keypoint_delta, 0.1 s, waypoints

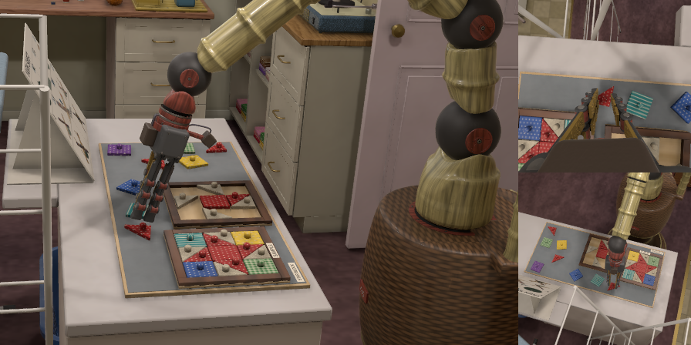R -169 731 1517, -28 96 -10, -34 0 94, 26. Camera 795, 3 39 92, 100 -8 0

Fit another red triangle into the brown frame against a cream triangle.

R501513500498500501499499501
